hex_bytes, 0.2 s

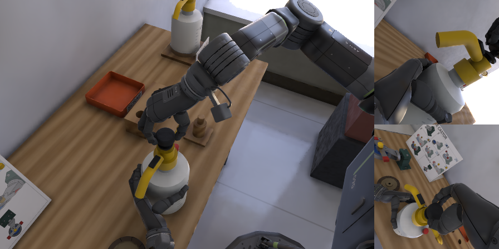R -14 527 390, 1 100 -1, -99 1 -11, 35, tips 15 22 124, 24 71 125, 6 72 125, -10 43 56, -22 42 51. L -20 690 376, 41 0 91, 91 1 -41, 96, tips 15 17 120, 21 -115 119, 4 -114 121, -12 -114 117, -29 -107 101. Base. Camera 821, 5 78 63, 100 -6 0

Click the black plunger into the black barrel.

8077FE811800800800CA0800800800800800800800800800800800800800800800800800800800800800000800800800800800800800800800800800800800800800800800800
